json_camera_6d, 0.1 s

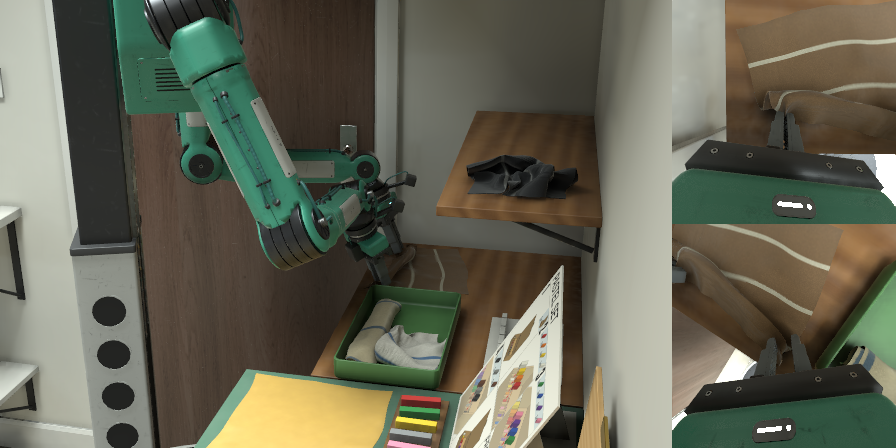R 98 116 1953, 34 80 50, 48 31 -82, 22. L 146 54 2135, 38 90 22, -37 37 -85, 3. Base. Camera 1629, -1 -94 -35
{"right": {"position": [0.098, 0.116, 1.953], "rotation": [0.810, -0.515, 0.280, 0.480, 0.307, -0.822], "gripper": 0.022}, "left": {"position": [0.146, 0.054, 2.135], "rotation": [0.845, -0.241, -0.477, -0.375, 0.370, -0.850], "gripper": 0.003}, "base": [0.000, 0.000, 0.000]}

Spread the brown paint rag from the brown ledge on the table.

{"right": {"position": [0.101, 0.098, 1.948], "rotation": [0.798, -0.530, 0.288, 0.495, 0.302, -0.815], "gripper": 0.022}, "left": {"position": [0.146, 0.054, 2.135], "rotation": [0.845, -0.241, -0.477, -0.374, 0.370, -0.850], "gripper": 0.003}, "base": [0.000, 0.000, 0.000]}
